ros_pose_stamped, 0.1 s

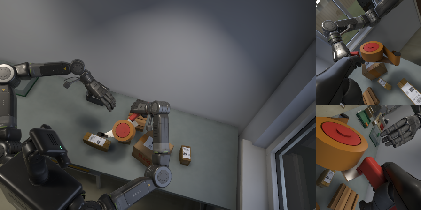R 585 -59 272, 35 13 -93, -29 96 3, 12, tips 13 15 124, 24 46 79, 5 38 75, -7 29 71, -18 30 68. L 480 116 314, 4 -16 -99, -4 99 -16, 96, tips 15 26 114, 21 -121 115, 4 -121 116, -12 -121 113, -28 -116 93. Base. Camera -140 -444 1387, 59 24 -77, 54 -82 16
right_pose: {position: {x: 0.5849, y: -0.0588, z: 0.2719}, orientation: {x: -0.141, y: 0.972, z: 0.040, w: 0.183}}
right_gripper: {position: 0.0123}
right_thumb: {thumb_x: 0.0129, thumb_y: 0.0146, thumb_z: 0.1239}
right_index: {index_x: 0.0236, index_y: 0.0459, index_z: 0.0786}
right_middle: {middle_x: 0.0054, middle_y: 0.0378, middle_z: 0.0749}
right_ring: {ring_x: -0.0073, ring_y: 0.0286, ring_z: 0.0714}
right_little: {little_x: -0.0182, little_y: 0.0303, little_z: 0.0676}
left_pose: {position: {x: 0.4800, y: 0.1163, z: 0.3143}, orientation: {x: -0.020, y: 0.997, z: -0.078, w: 0.019}}
left_gripper: {position: 0.0960}
left_thumb: {thumb_x: 0.0147, thumb_y: 0.0260, thumb_z: 0.1145}
left_index: {index_x: 0.0209, index_y: -0.1205, index_z: 0.1148}
left_middle: {middle_x: 0.0036, middle_y: -0.1209, middle_z: 0.1164}
left_ring: {ring_x: -0.0124, ring_y: -0.1215, ring_z: 0.1126}
left_little: {little_x: -0.0281, little_y: -0.1162, little_z: 0.0932}
base: {forward: 0.0000, left: 0.0000, turn_left: 0.000}

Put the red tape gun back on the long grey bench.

right_pose: {position: {x: 0.5502, y: -0.0336, z: 0.2308}, orientation: {x: -0.139, y: 0.987, z: 0.060, w: 0.059}}
right_gripper: {position: 0.0000}
right_thumb: {thumb_x: 0.0096, thumb_y: 0.0205, thumb_z: 0.1239}
right_index: {index_x: 0.0244, index_y: 0.0461, index_z: 0.0757}
right_middle: {middle_x: 0.0056, middle_y: 0.0386, middle_z: 0.0712}
right_ring: {ring_x: -0.0073, ring_y: 0.0294, ring_z: 0.0676}
right_little: {little_x: -0.0155, little_y: 0.0285, little_z: 0.0668}
left_pose: {position: {x: 0.4393, y: 0.0621, z: 0.3251}, orientation: {x: 0.067, y: 0.996, z: -0.059, w: 0.008}}
left_thumb: {thumb_x: 0.0148, thumb_y: 0.0271, thumb_z: 0.1138}
left_middle: {middle_x: 0.0036, middle_y: -0.1209, middle_z: 0.1163}
left_ring: {ring_x: -0.0124, ring_y: -0.1208, ring_z: 0.1125}
left_little: {little_x: -0.0284, little_y: -0.1175, little_z: 0.0918}
